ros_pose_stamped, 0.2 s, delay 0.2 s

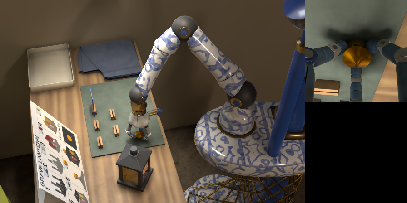R 459 -49 850, 1 -1 -100, 22 97 -1, 32, tips 0 -23 147, 21 13 147, -22 13 147. Base. Camera 426 1212 2384, -1 -69 -73, -100 3 -1
pose: {position: {x: 0.4585, y: -0.0495, z: 0.8501}, orientation: {x: 0.113, y: 0.994, z: -0.006, w: 0.004}}
gripper: {position: 0.0323}
thumb: {thumb_x: 0.0000, thumb_y: -0.0226, thumb_z: 0.1468}
index: {index_x: 0.0212, index_y: 0.0127, index_z: 0.1470}
middle: {middle_x: -0.0217, middle_y: 0.0126, middle_z: 0.1470}
base: {forward: 0.0000, left: 0.0000, turn_left: 0.000}

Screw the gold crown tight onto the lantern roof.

pose: {position: {x: 0.4594, y: -0.0374, z: 0.8911}, orientation: {x: 0.055, y: 0.998, z: -0.006, w: 0.005}}
gripper: {position: 0.0155}
thumb: {thumb_x: 0.0000, thumb_y: -0.0150, thumb_z: 0.1446}
index: {index_x: 0.0130, index_y: 0.0076, index_z: 0.1436}
middle: {middle_x: -0.0137, middle_y: 0.0083, middle_z: 0.1437}
base: {forward: 0.0002, left: -0.0002, turn_left: 0.000}
